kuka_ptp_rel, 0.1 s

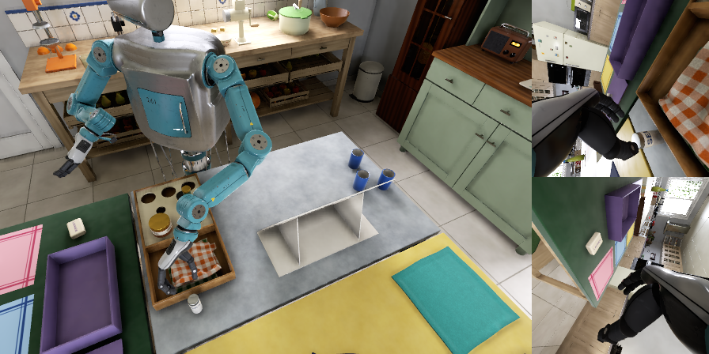R joints 21 42 -49 137 -24 -98 5, 418 -280 171, 35 -76 -55, 91 42 0, 78, tips 15 0 125, 22 93 126, 4 94 126. L joints 61 41 -59 72 42 -45 -15, 662 339 122, 31 42 -85, -79 61 1, 52, tips 15 -13 124, 21 -80 125, 4 -80 125. Torso joints 349. Base. Camera 920 658 928, -66 -20 -73, -30 95 2

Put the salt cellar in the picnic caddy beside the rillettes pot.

R: GRIP(77.9)
L: PTP_REL {A1 0.52, A2 -0.77, A3 0.04, A4 -3.02, A5 0.16, A6 1.48, A7 -1.33}
L: GRIP(51.6)
